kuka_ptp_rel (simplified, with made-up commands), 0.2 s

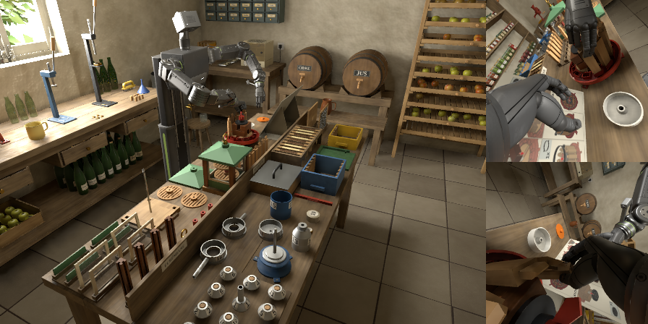R joints 74 25 -107 115 33 -33 6, 396 91 156, 44 18 -88, -21 97 10, 10, tips 7 26 104, 20 48 105, 5 50 105, -9 36 47, -18 35 42. L joints 99 73 -124 116 100 -32 -31, 431 244 179, 0 0 -100, -48 88 0, 47, tips 12 -9 105, 20 -68 105, 5 -69 106, -8 -34 56, -18 -33 50. Torso joints 839. Base. Camera 1334 -1715 907, -41 78 -47, 89 46 -2

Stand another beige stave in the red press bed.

R: PTP_REL {A1 -0.55, A2 0.07, A3 -0.10, A4 -0.29, A5 -0.53, A6 0.23, A7 -0.07}
R: GRIP(0.0)
L: GRIP(47.3)
